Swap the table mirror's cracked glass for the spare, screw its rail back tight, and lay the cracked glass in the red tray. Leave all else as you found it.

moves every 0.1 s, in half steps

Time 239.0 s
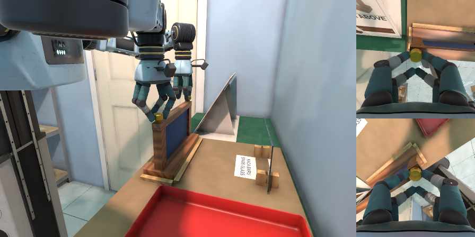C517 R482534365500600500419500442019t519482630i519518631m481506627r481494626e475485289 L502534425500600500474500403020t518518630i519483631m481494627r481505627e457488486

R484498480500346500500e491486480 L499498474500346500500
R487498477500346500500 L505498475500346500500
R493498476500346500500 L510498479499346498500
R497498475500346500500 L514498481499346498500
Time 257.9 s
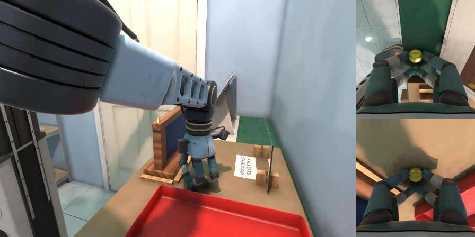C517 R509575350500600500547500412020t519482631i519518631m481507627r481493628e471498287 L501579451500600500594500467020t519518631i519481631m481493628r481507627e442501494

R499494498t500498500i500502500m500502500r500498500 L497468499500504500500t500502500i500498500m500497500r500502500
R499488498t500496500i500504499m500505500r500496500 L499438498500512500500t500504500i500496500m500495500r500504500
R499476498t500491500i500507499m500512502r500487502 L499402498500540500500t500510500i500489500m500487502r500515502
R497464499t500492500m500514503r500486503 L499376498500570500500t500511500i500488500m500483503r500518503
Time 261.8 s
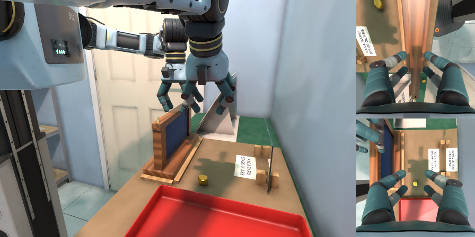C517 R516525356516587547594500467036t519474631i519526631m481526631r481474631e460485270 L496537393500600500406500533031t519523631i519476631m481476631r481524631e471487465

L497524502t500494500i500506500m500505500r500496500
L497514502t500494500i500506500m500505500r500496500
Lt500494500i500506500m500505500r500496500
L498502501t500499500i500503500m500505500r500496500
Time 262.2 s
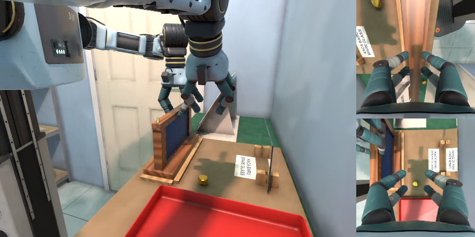C517 R516525356516587547594500467036t519474631i519526631m481526631r481474631e460484270 L495540393500600500406500533021t519518632i519481632m481480631r481519631e471488466

Li500500499m500500499r500496500
Lt500500499m500500499r500496500
Lt500491497i500510497m500509497r500493498
Lt500482493i500526490m500525490r500479491
Lt500474487i500537479m500537480r500467481
Lt500473486i500539477m500538478r500464478
Li500538477
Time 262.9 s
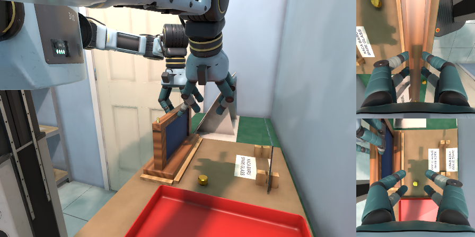C517 R516525356516587547594500467036t519474631i519526631m481526631r481474631e460485270 L496540393500600500406500533017t519516631i519483631m481483631r481516630e471489466

L497486502
L498464501
L498438501
L497420499
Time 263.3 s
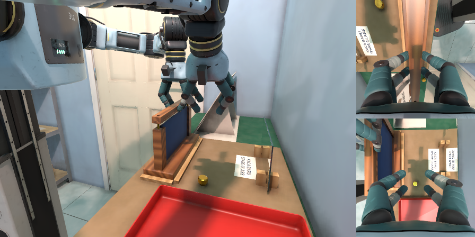C517 R516525356516587547594500467036t519474631i519526631m481526631r481474631e460484270 L496535393500600500406500533017t519516631i519483631m481483631r481516630e471487466

L494412516499500498500
L486414543498500497500
R489498515 L479426580497500492500
R472496544 L472444611498500489500
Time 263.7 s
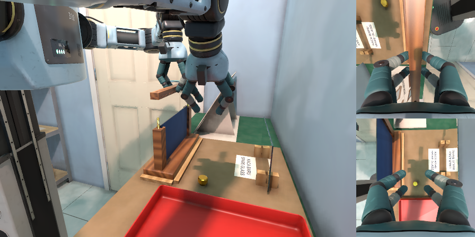C517 R515525357516587547594501467036t519474631i519526631m481526631r481474631e460485270 L494520400503600498406503533017t519516631i519483631m481483631r481516630e469481471

R454496578 L467460632497500488500
R439496605e544498547 L464468641497500488500
R430496621e552498559 L463472640497500488500
R426496626e558496574 L465474636497500488500
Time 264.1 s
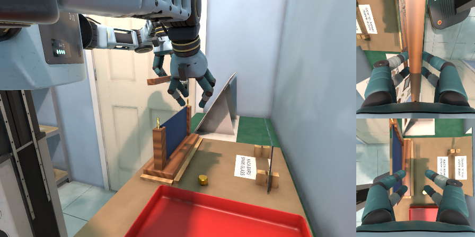C517 R508525371516587547594500467036t519474631i519526631m481526631r481474631e466484276 L490515420510599496406511533017t519516631i519483631m481483631r481516630e454479490

R429508619 L469478618498500489500
R435528607 L474482596499500491500
R449548581 L482486566
R466560550502500499500 L489492534501498497500
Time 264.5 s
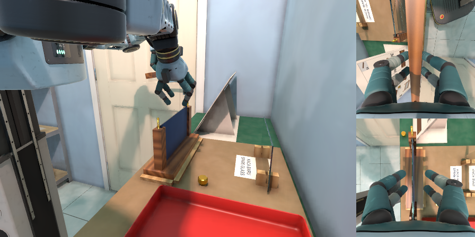C517 R496530392516587547594500467036t519474631i519526631m481526631r481474631e475486289 L485512438516599493407517533017t519516631i519483631m481483631r481516630e436478502

R483556521
R493536505 L497498499
hold
hold
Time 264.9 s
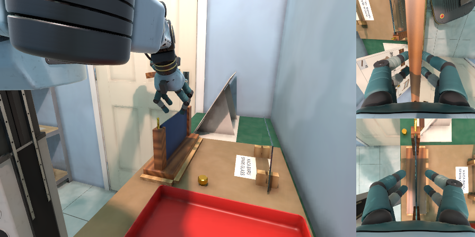C517 R495536393517587547594500467036t519474631i519526631m481526631r481474631e475489292 L485512439516599494407517532017t519516631i519483631m481483631r481516630e434477503

hold
hold
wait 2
R499498496
R498498494 L498498497
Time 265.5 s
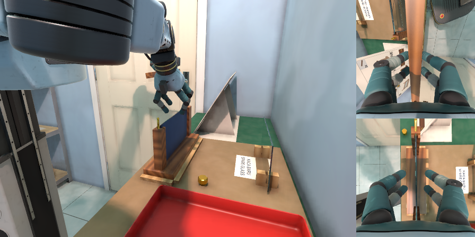C517 R495536393517587547594500467036t519474631i519526631m481526631r481474631e475490291 L485512439516599494407517532017t519516631i519483631m481483631r481516630e434477503

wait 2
R499500498
hold
L498500497
Rt500505500i500494500m500495500r500504500 Lt500474487r500464477
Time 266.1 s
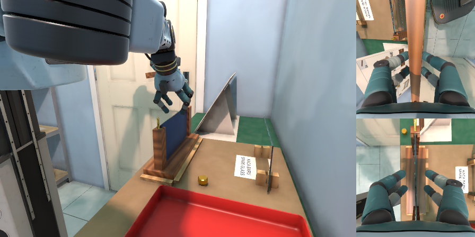C517 R496536393517587547594500467036t519474631i519526631m481526631r481474631e475490291 L485512439516599494407517532017t519516631i519483631m481483631r481516630e434477503

R497510499
R498524501t500505500r500504500
R498536501t500505500i500494500m500496500r500504500
R500540500t500505500i500494500m500496500r500504500
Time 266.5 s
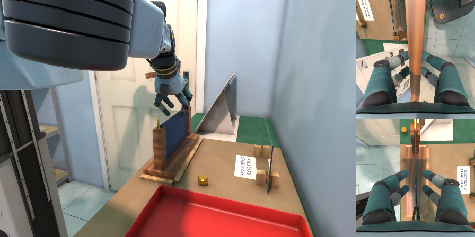C517 R496538393516587547594500467026t519479631i519521631m481522631r481478631e475491291 L485512439516599494407517532017t519516631i519483631m481483631r481516630e434478503

R500538500t500505500m500496500r500504500
R499534498t500505500i500494500m500496500r500504500
R499526498t500505500i500494500m500496500r500504500
R498518497t500505500i500494500m500496500r500504500
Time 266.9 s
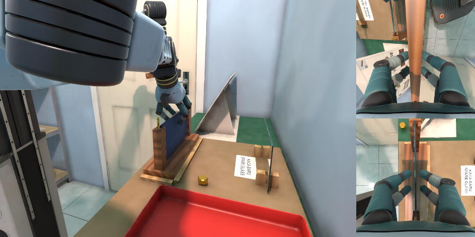C517 R496544393516587547594500467013t519485631i519514631m481517631r481482631e475494292 L485512439516599494407517532017t519516631i519483631m481483631r481516630e434478503

Rt500505500i500494500m500496500r500504500
Rt500505500i500494500m500496500r500504500
R497500499t500505500i500494500m500496500r500504500
Rt500505500m500498500r500501500
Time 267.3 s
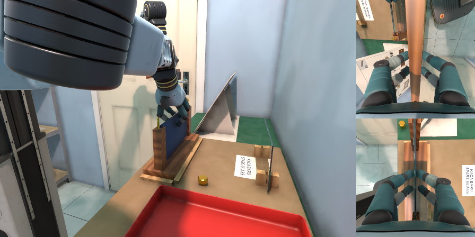C517 R496546393517587547594500467001t519491631i519508632m481512631r481487631e474494292 L485512439516599494407517532017t519516631i519483631m481483631r481516630e434478503

Rt500506497i500491495m500492497r500507497
Rt500516490i500474483m500477487r500523487
Rt500525483i500462469m500465475r500536475
Rt500527481i500460466m500466473r500534474
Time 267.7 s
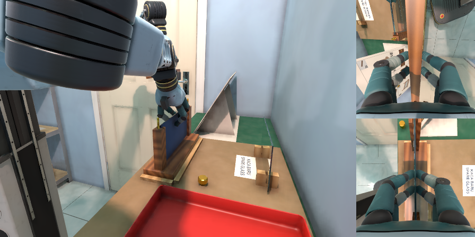C517 R496546393517587547594500467000t519493630i519506631m481506628r481493628e474494292 L485512439516599494407517532017t519516631i519483631m481483631r481516630e434478503

Rm500467474
hold
hold
Ri500461466
R496496498
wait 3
R497478499
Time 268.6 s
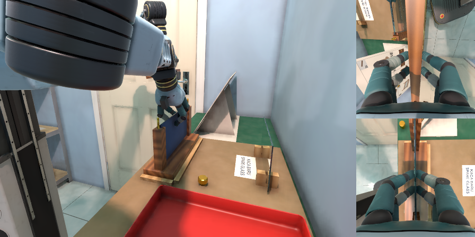C517 R496546393517587547594500467000t519494630i519506631m481506628r481493628e474494292 L485512439516599494407517532017t519516631i519483631m481483631r481516630e434478503

R497454499
R497422499
R498402497
R498382497
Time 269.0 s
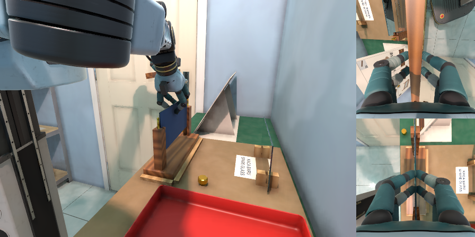C517 R496534393517587547594500467000t519494629i519506631m481506628r481494628e475490292 L485512439516599494407517532017t519516631i519483631m481483631r481516630e434478503

R498372497
R498366497 Lt500475488r500464476
R499368488499504498500
R503388462496518498500
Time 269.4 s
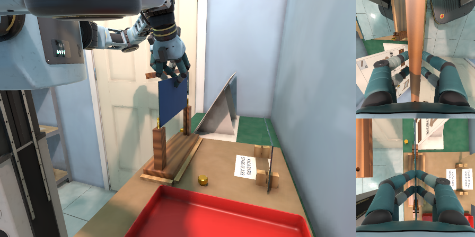C517 R496513392518587547594499466000t519494629i519506631m481506628r481494628e477481292 L485512439516599494407517532017t519516631i519483631m481483631r481516630e434478503

R508414427493536497500
R514456396492550498500t500525483e466462441
R516490375489560498500
R515512363487564499500 L497496495
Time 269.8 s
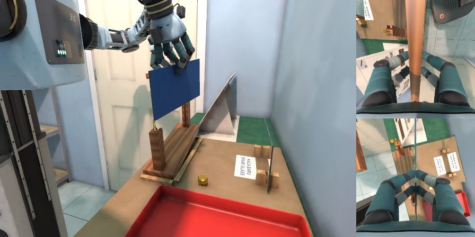C517 R499506377531587537581496441000t519494629i519506631m481505629r481493629e472474283 L485512439516599494407517532017t519516631i519483631m481483631r481516630e434478503

R517520359486566497500
R519524361484564499500
R520524363484564499500t499524485i500460465r500534473
R521526364484564499500
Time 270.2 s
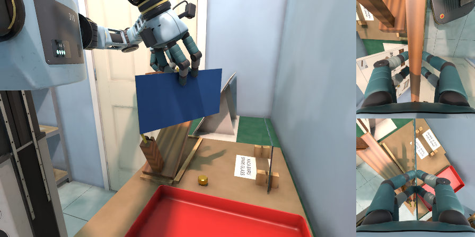C517 R502509356542588521557492419000t519494629i519506631m481505629r481493629e462475271 L485512439516599494407517532017t519516631i519483631m481483631r481516630e434478503

R524524365486566497500
R525524367486566497500
R528524367485566496500
R528524367485566496500
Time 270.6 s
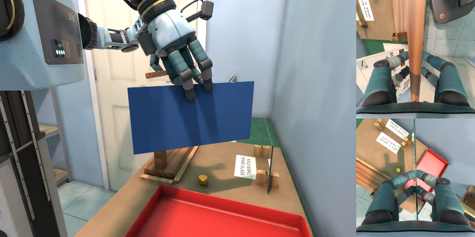C517 R506514333546589498524485404000t519494629i519506631m481505629r481493628e453476264 L485512439516599494407517532017t519516631i519483631m481483631r481516630e434478503

R529528369487564495500i500460464
R528540374488562496500e469508480
R526556385489560495500e477510487
R518578413489550495500
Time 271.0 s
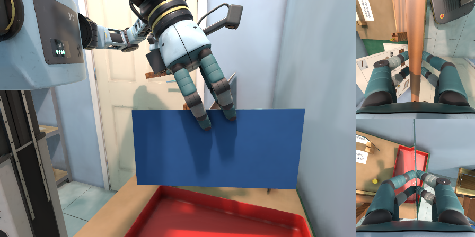C517 R511522310542587474484478404000t519494629i519506631m481505629r481493628e447477260 L485512439516599494407517532017t519516631i519483631m481483631r481516630e434477503

R512592440491540494500
R506592469494526495500
R501578487497516495500
R497550499t500523486i500459463
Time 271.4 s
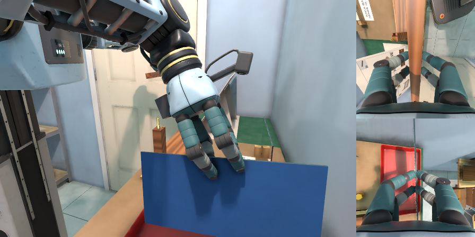C517 R513535304540585465469476408000t519494629i519506631m481505629r481493628e447482260 L485512439516599494407517532017t519516631i519483631m481483631r481516630e434477503

R497524502
R497506502499500498500
hold
R498498501
hold
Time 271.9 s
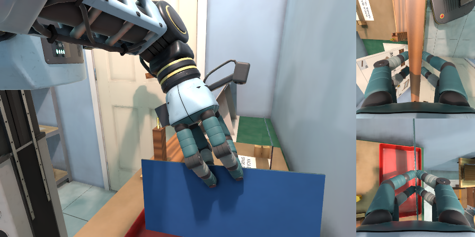C517 R513538304540584464468476408000t519494629i519506631m481505629r481493628e448483261 L485512439516599494407517532017t519516631i519483631m481483631r481516630e434477503

R497506495499502503500
R494520485500504507500
R495532475500506510500
R493540468501508512500
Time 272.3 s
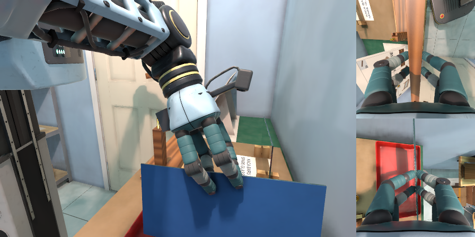C517 R512541302537585463467475409000t519494629i519506631m481505629r481493628e447483261 L485512439516599494407517532017t519516631i519483631m481483631r481516630e434477503

R492540471500506510500
R493538476
R492534481499502503500
R491530484
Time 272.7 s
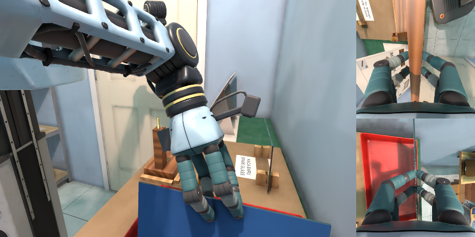C517 R512547298532587462466473410000t519494629i519506631m481505629r481493628e446485260 L485512439516599494407517532017t519516631i519483631m481483631r481516630e434477503

R493522490
R494512495
hold
hold
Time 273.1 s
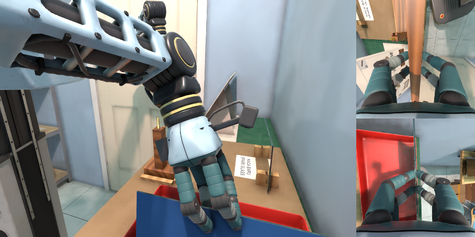C517 R511550296532587462466473410000t519494629i519506631m481505629r481493628e445485260 L485512439516599494407517532017t519516631i519483631m481483631r481516630e434477503

hold
hold
R497506499t500517491i500466474m500474482r500527482
R498506501t500506497i500487493m500490495r500510495
Rt500499500i500501500m500501500r500499500 Lt500476489r500464475
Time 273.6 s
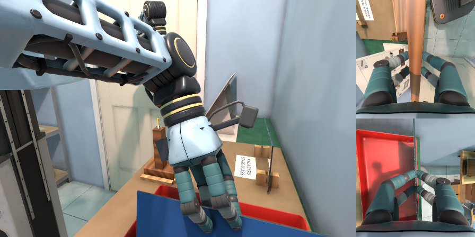C517 R511550297532587462466473410000t519493629i519507631m481506629r481493629e446485260 L485512439516599494407517532017t519516631i519483631m481483631r481516630e434477503

R498506501t500497500i500503500m500503500r500497500
R499512503500496500500t500495500i500505500m500504500r500495500
R502514506502494499500t500481501i500521499m500519501r500480501
R502516511501490497500t500476501i500524499m500523501r500475501
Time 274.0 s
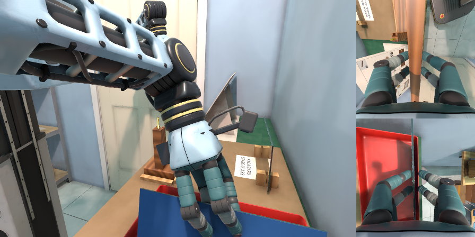C517 R511552297533587463467473409020t519482630i519518631m481516630r481482630e446486260 L485512439516599494407517532017t519516631i519483631m481483631r481516630e434478503

R501514516501490497500t500482502i500519500m500519502r500480502
R506518523499486496500t500491501i500509500m500510501r500491501
R508520529501484494500t499497501
R512524531501482494500
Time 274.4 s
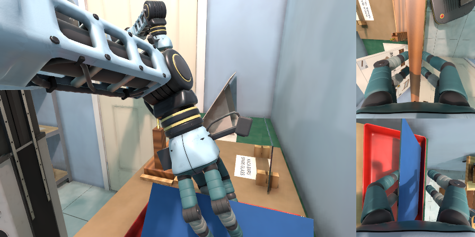C517 R513556301538586465474474407048t519467631i519531631m481530631r481468631e447487261 L485512439516599494407517532017t519516631i519483631m481483631r481516630e434477503

R511524534501482494500
R510528532501482494500
R509532528501482494500t500501499
R509534523503482493500
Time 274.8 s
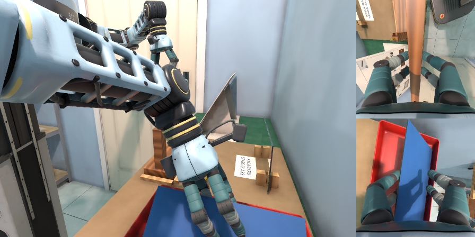C517 R515560306543585469482474405048t518467631i519531631m481530631r481468631e450489263 L485512439516599494407517532017t519516631i519483631m481483631r481516630e434477503

R507534517503484493500t501502499e507508507
R505532514502486496500
R505528514502488499500r500501500
R503526515t500501500
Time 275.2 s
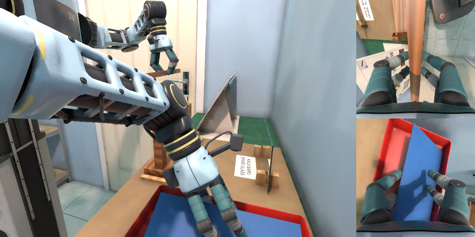C517 R517566309547584474490476404046t519468631i519531631m481530631r481468631e451491264 L485512439516599494407517532017t519516631i519483631m481483631r481516630e434477503

R504524517502494499500
R505520521
R505514525
R506508527
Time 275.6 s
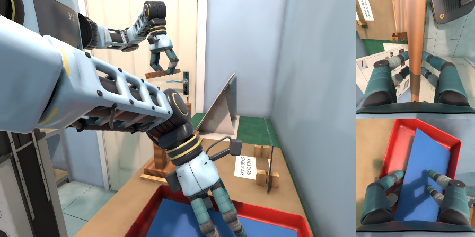C517 R518569312548584475492476403046t519469631i519531631m481530631r481468631e453493266 L485512439516599494407517532017t519516631i519483631m481483631r481516630e434477503

R506502527500500500500r500502501
R505498521
hold
hold
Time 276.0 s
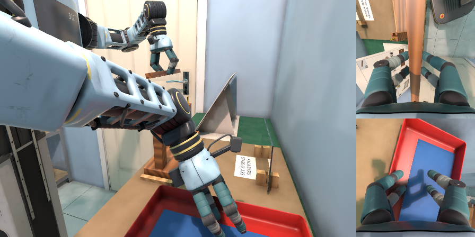C517 R519570316548584475491476403046t519469631i519531631m481530631r481470632e456494269 L485512439516599494407517532017t519516631i519483631m481483631r481516630e434477503

Rr500499499
hold
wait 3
R500502500
hold
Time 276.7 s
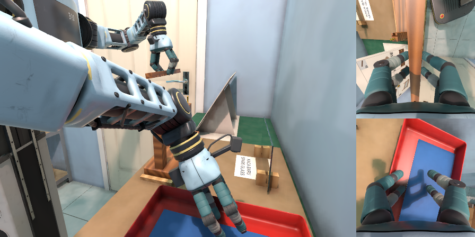C517 R519570316548584475491476403046t519469631i519531631m481530631r481469631e456494269 L485512439516599494407517532017t519516631i519483631m481483631r481516630e434477503

hold
hold
R497470499499496503500m500499500
R497440499500492507500t500505500i500492499m500491499r500508500
R502404503501484512500t500512498i500481496m500481495r500518496
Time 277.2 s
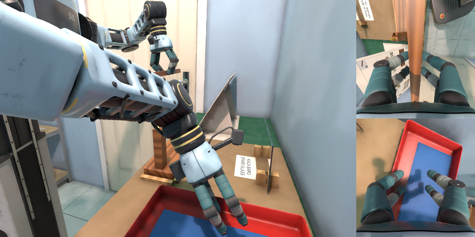C517 R519564316547585476495476403041t519471631i519528631m481527631r481472631e456493268 L485512439516599494407517532017t519516631i519483631m481483631r481516630e434477503

R508388509500478514500t500519495i500471491m500472490r500528491
R525382526504464519500t500498501i500504501m500505501r500496501
R544388543507452524500t500491502r500487503
R566404564510438529500t500488503
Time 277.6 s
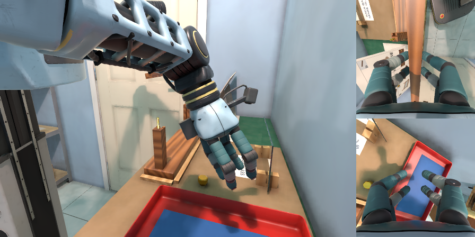C517 R524546321540591487517479404033t519474631i519523630m481523630r481477630e456486266 L485512439516599494407517532017t519516631i519483631m481483631r481516630e434477503

R580418581513430530500m500510502e561466550
R589430591517424525500
R590436596520422518500
R591440597525420507500
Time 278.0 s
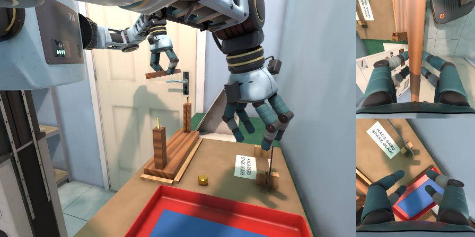C517 R536536334528596507554490416041t519471631i519529631m481529631r481471631e466481276 L485512439516599494407517532017t519516631i519483631m481483631r481516630e434478503

R590444596529422500500
R588452600530426494500
R580464603529432490500
R569482608525444487500
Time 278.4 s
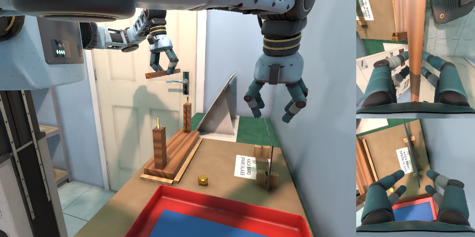C517 R551528350520593533584501446041t519471631i519529631m481529631r481471631e476481291 L485512439516599494407517532017t519516631i519483631m481483631r481516630e434477503

R556498607521456488500
R543508594516470489500
R529512574510480490500
R514510546
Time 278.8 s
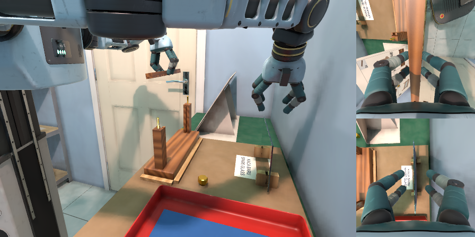C517 R560528368516587547594501466041t519471631i519529631m481529631r481471631e482483308 L485512439516599494407517532017t519516631i519483631m481483631r481516630e434477503

hold
R498504504501500497500
hold
R498500497
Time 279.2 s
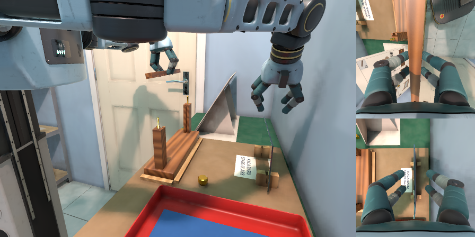C517 R561529370516587547594500467041t519471631i519529631m481529631r481471631e482483311 L485512439516599494407517532017t519516631i519483631m481483631r481516630e434477503

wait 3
Lr501463475
hold
R495498496
hold
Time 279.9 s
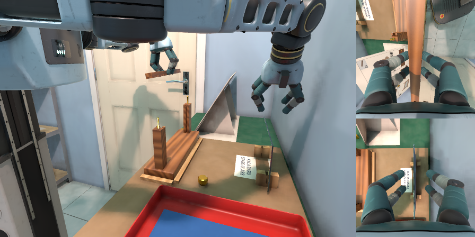C517 R561529370517587547594500467041t519471631i519529631m481529631r481471631e482483311 L485512439516599494407517532017t519516631i519483631m481483631r481516630e434477503

hold
hold
hold
R478496517t500498500i500502500m500502500r500498500
R457494539
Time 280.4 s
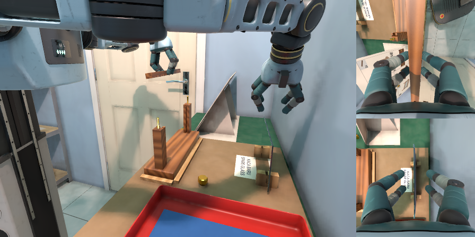C517 R560529370517587547594500467042t519471631i519529631m481529631r481471631e482483310 L485512439516599494407517532017t519516631i519483631m481483631r481516630e434477503

R432492566i500502500
R417490584
R406490593
R403488598
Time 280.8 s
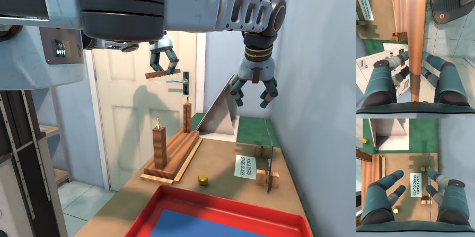C517 R549527383517587547594499467045t519469631i519530631m481531631r481470631e481484306 L485512439516599494407517532017t519516631i519483631m481483631r481516630e434477503

R401488600
R401488600
R401488600
R401488600
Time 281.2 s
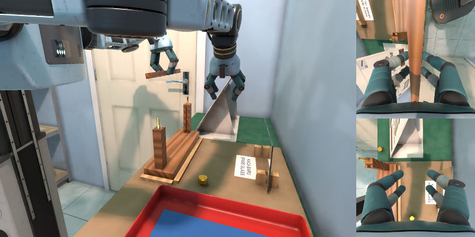C517 R533526400517587547594499467045t519469631i519531631m481531631r481469631e482482309 L485512439516599494407517532017t519516631i519483631m481483631r481516630e434478503

R400492595
R399498589
R397512573
R399526555
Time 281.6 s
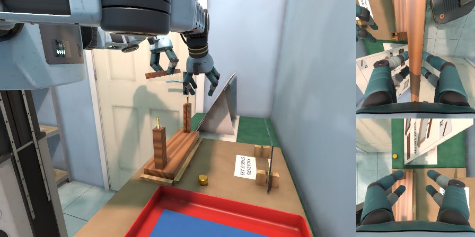C517 R517525415517587547594500467045t519469631i519531631m481531631r481469631e483481317 L485512439516599494407517532017t519516631i519483631m481483631r481516630e434478503

R419546534
R444560517
R470566506 Lt499477490i501538477m501537478r501463474
R486560500
